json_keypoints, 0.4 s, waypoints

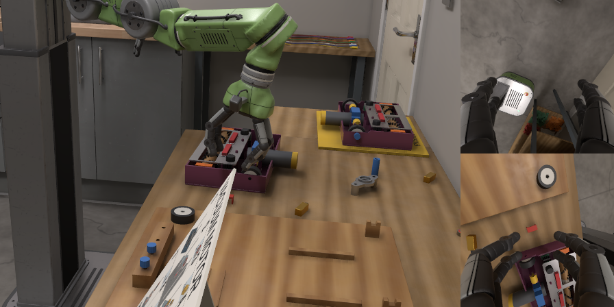R 459 -473 99, -23 0 -97, -94 26 23, 54, tips 18 -35 146, 18 35 147, -18 36 147, -18 -35 147. L 90 528 85, 0 0 -100, 92 39 0, 126, tips 18 74 147, 18 -74 147, -18 -74 147, -18 74 147. Base. Camera 558 -1608 524, -9 93 -35, 99 11 4
{"right": {"points": [486.5, -473.6, 216.2, 493.2, -482.8, 91.2, 424.0, -463.4, 107.8], "thumb": [18.4, -34.9, 146.5], "index": [18.4, 34.9, 146.5], "middle": [-18.4, 35.5, 146.5], "ring": [-18.4, -34.9, 146.6]}, "left": {"points": [90.1, 527.8, 205.4, 157.0, 557.2, 85.4, 22.7, 499.6, 85.4], "thumb": [18.4, 74.0, 146.6], "index": [18.4, -74.1, 146.5], "middle": [-18.4, -74.1, 146.5], "ring": [-18.4, 74.1, 146.5]}, "base": [0.0, 0.0, 0.000]}

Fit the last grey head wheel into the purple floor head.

{"right": {"points": [468.5, -482.8, 177.9, 436.4, -570.2, 93.7, 376.6, -528.1, 105.3], "thumb": [18.4, -33.7, 146.5], "index": [18.4, 34.7, 146.6], "middle": [-18.4, 36.2, 146.2], "ring": [-18.4, -34.6, 146.5]}, "left": {"points": [90.0, 527.2, 205.6, 157.3, 556.8, 85.8, 22.9, 499.4, 85.3]}, "base": [0.0, -0.7, 0.000]}
